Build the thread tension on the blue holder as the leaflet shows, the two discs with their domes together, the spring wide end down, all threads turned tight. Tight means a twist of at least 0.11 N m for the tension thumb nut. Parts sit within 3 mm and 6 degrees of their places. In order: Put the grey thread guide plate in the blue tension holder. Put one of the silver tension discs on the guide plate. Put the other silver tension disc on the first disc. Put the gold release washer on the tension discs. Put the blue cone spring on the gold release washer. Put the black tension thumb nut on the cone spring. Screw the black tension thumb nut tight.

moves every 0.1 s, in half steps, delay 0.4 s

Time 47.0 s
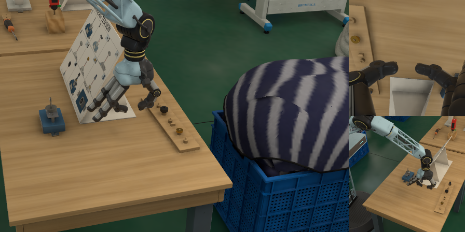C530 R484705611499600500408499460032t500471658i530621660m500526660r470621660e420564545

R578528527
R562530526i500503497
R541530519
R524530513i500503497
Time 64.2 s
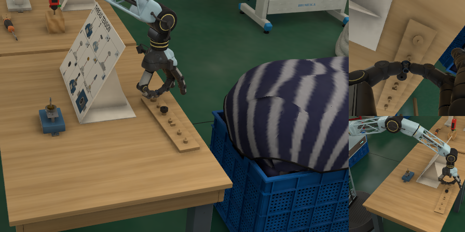C530 R499717655500600500572500570012t500479658i530597675m500515660r470595676e413591602

R471482391498486500500
R462480395498486502500
R452480401498484502500
R443482407500484502500
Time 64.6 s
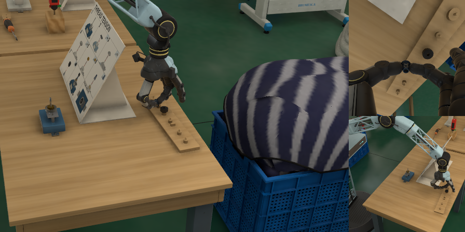C530 R498714635500600501564499577012t500479658i530595676m500515660r470595676e414580592

R428480417500484502500
R420478425500486502500
R411478439498486502500
R401478456498486502500
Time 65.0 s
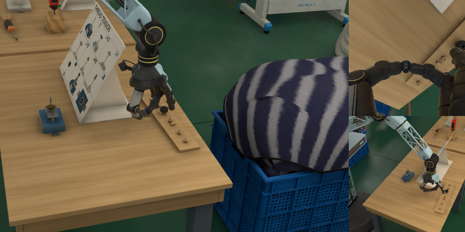C530 R490710613501600500555500583012t500479658i530595676m500515660r470595676e412565580

R393480472500484502500
R392480488500484502500
R392484507498484502500
R392486527498486502500
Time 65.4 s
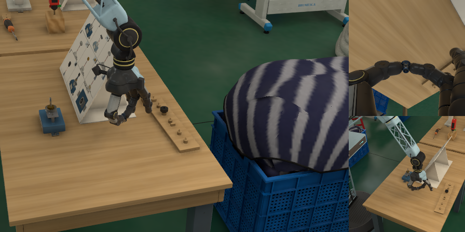C530 R472706598500600500546500589012t500479658i530595676m500515660r470595676e405550570

R396490543500486502500
R404494555500484502500
R412498566500484502500
R417502578500486502500
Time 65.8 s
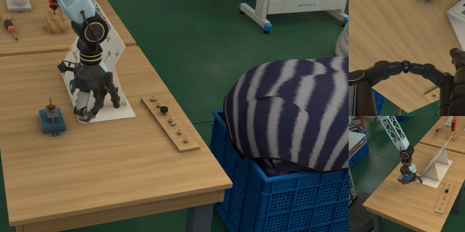C530 R449702596501600500535500594012t500479658i530595676m500515660r470595676e394538567

R427506582500486502500
R439510583500486502500
R452514577500486500500
R465516566500488500500
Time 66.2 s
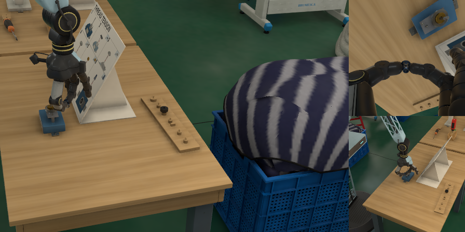C530 R427701610500600500523500597012t500479658i530595676m500515660r470595676e382531576

R477518548502492500500
R487518530502496502500
R495512515
R499504506500498500500
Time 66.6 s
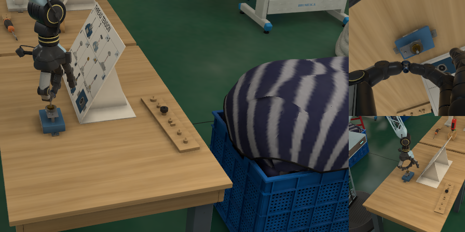C530 R416704626500600500513500599012t500479658i530595676m500515660r470595676e377533586

R500500500
hold
hold
hold
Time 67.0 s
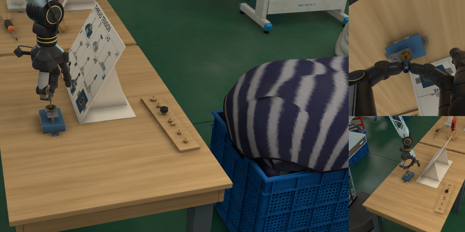C530 R414707630499600500511500599012t500479658i530595676m500515660r470595676e378536589

R500502498
R503506497
R503508497
R500508498
R500508500
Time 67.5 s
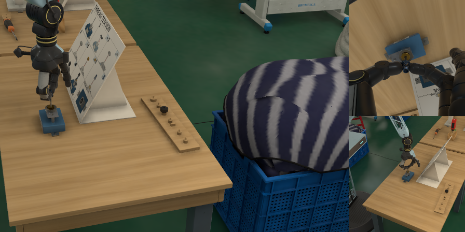C530 R414707630500600500511500599012t500479658i530595676m500515660r470595676e378536589

R500508500
hold
R500502500
hold
